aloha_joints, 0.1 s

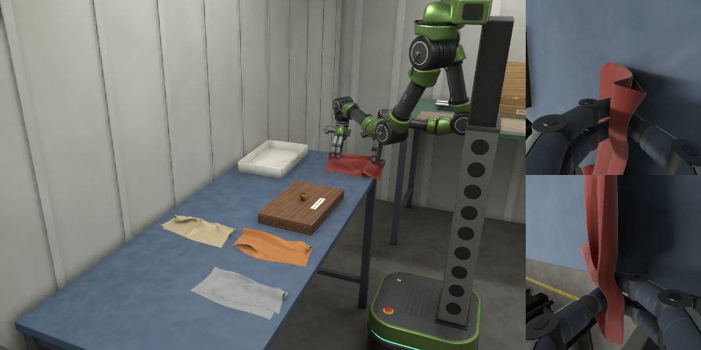R joints -2 -24 117 76 -90 93, 303 -28 922, 0 58 -81, 1 -81 -58, 0, tips 0 -8 145, 12 4 147, -12 5 147. L joints -39 21 81 2 -101 131, 477 -26 919, -1 61 -79, 1 -79 -61, 0, tips 0 11 145, 12 -3 146, -12 -3 147. Torso joints 698. Base. Camera -110 2044 1690, 39 -84 -38, -91 -42 -1
[-0.687, 0.375, 1.407, 0.034, -1.759, 2.278, 0.00, 0.000, 0.011, 0.145, 0.012, -0.003, 0.146, -0.012, -0.003, 0.147, -0.027, -0.425, 2.046, 1.321, -1.565, 1.619, 0.00, 0.000, -0.008, 0.145, 0.012, 0.004, 0.147, -0.012, 0.005, 0.147, 0.698, 0.000, 0.000, 0.000]

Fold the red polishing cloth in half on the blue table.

[-0.737, 0.439, 1.268, -0.033, -1.741, 2.308, 0.00, 0.000, -0.011, 0.134, 0.012, 0.012, 0.138, -0.012, 0.016, 0.138, 0.096, -0.420, 1.971, 1.405, -1.670, 1.528, 0.00, 0.000, 0.014, 0.133, 0.012, -0.015, 0.138, -0.012, -0.011, 0.138, 0.698, 0.000, 0.000, 0.000]
